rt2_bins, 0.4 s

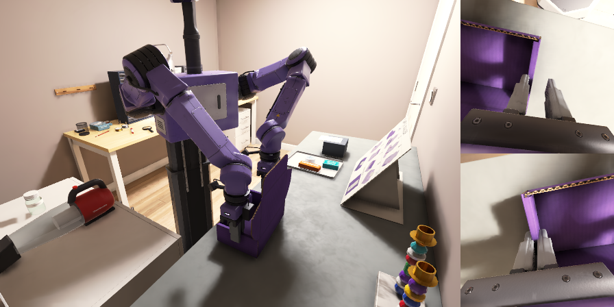R 532 -146 51, 1 -1 -100, -40 92 -1, 9. L 440 57 76, 2 -3 -100, -41 91 -4, 28. Base. Camera 945 -444 535, -76 51 -41, 57 82 -2

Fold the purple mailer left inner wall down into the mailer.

0 128 129 128 130 131 128 196 122 134 148 128 128 127 178 128 128 128
